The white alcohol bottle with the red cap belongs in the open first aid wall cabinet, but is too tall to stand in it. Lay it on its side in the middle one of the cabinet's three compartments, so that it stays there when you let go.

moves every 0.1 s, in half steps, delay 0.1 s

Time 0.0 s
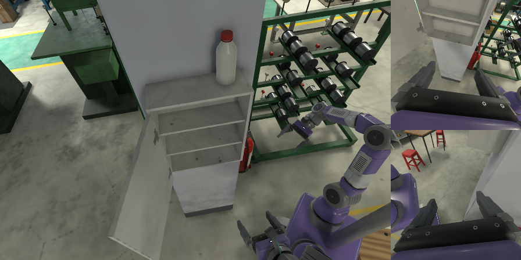C553 R597745407428554456440482578094e663681369 L534696303472552581596506529094e614692228

hold
R500496500 L500496500
R500486500e500486500 L500486500e500486500
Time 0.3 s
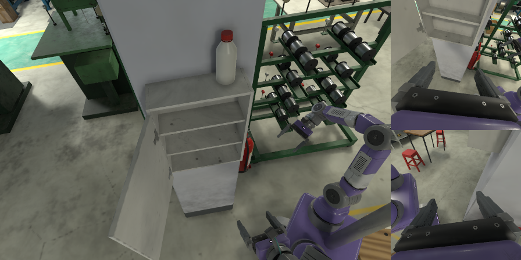C553 R597745407428554456440482578094e663681369 L534695303472552581596506529094e614692228

R500472500e500470502 L500472500e500470500
R500460500e500460500 L500460500e500460500
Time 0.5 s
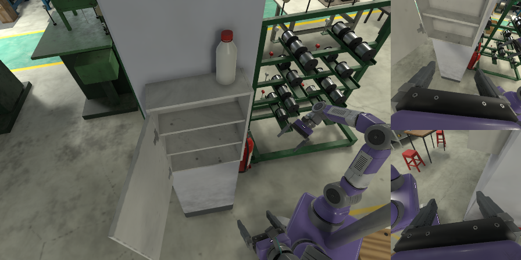C553 R597742407428554456440482578094e663678369 L533692303472552581596506529094e614689228

R500450500e501458496 L500450500e498458502
R500450500e501458496 L500450500e498458502
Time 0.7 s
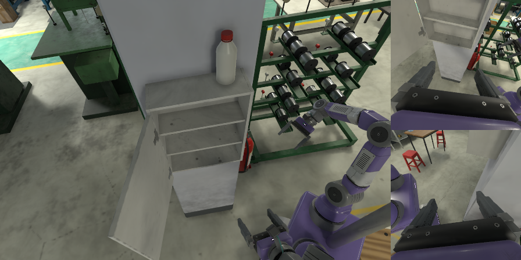C553 R597736407428554457440482578094e663673369 L534686303472552581595506529094e614684228

R500458500e500460500 L500458500e500458502
R500462500e500460502 L500462500e500460500
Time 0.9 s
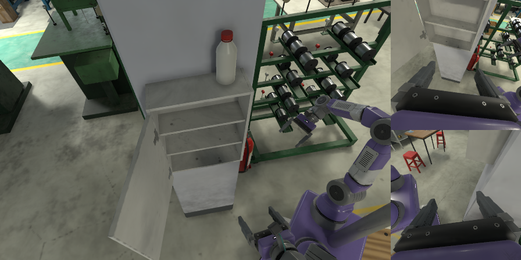C553 R597731407428554457440482578094e663669369 L534681302472552581595506529094e614680228

R500460500e500460500 L500460500e500460500
R500460500e500460500 L500460500e500460500
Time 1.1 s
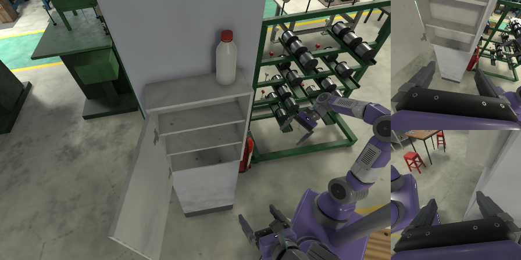C553 R597727407428554456440482578094e663664369 L534677303472552581596506529094e614675228

R500460500e500460500 L500460500e500460500
R500462500e500460500 L500462500e500460500
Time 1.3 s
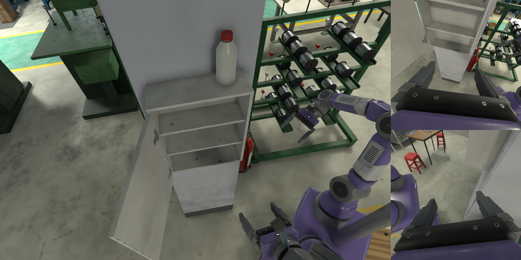C553 R597722407428554457440482578094e663660369 L534672302472552581596506529094e614671228

R500462500e500460502 L500462500e500460500
R500462500e500460502 L500462500e500460498
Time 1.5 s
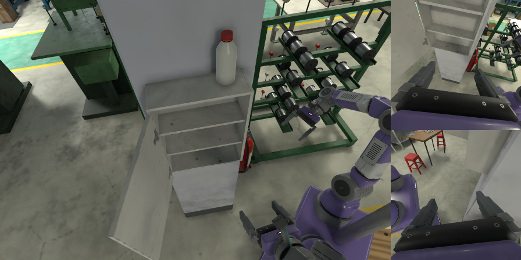C553 R597718407428554456440482578094e663655369 L534668303472552581596506529094e614666228

R500468500e499460504 L500468500e502462498
R500482500e499470506 L500482500e502472498
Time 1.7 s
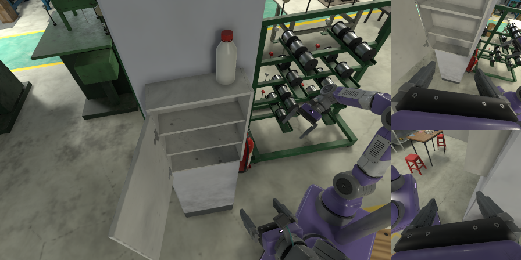C553 R597714407428554456440482578094e663651369 L534664302472552581596506529094e614662228

L500494500
hold
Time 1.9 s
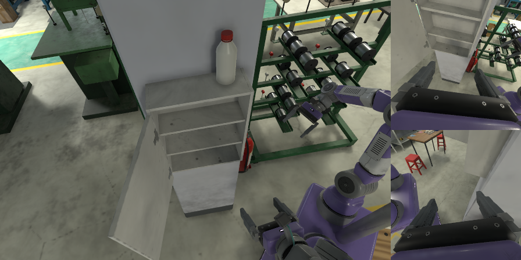C553 R597714407428554456440482578094e663649370 L534664303472552581596506529094e615660228

hold
hold
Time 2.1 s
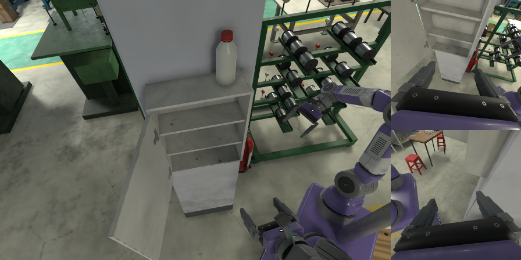C553 R597714407428554456440482578094e663649369 L534664303472552581596506529094e615660228

hold
L497486520504500501500
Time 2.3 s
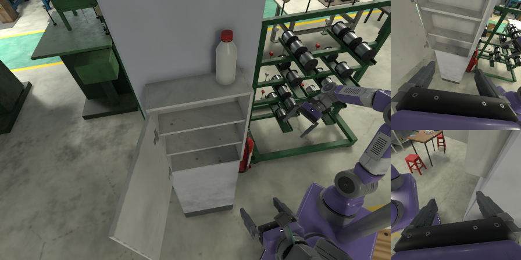C553 R597713407428554456440482578094e663649369 L534664302472552581596506529094e615660228

L494470540508502501500
L490458559512504502500
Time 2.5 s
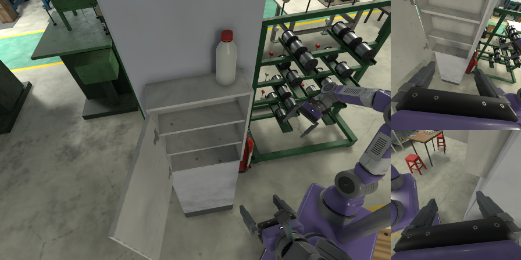C553 R597713407428554456440482578094e663649369 L533660307472549583596506529094e612659229

L486448575516504502500
L486440583520504503500
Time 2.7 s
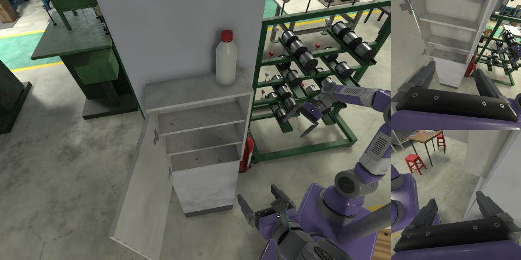C553 R597713407428554457440482578094e663649369 L531655315473544586596505527094e608657231

L488438583522504503500
L488438583524504503500
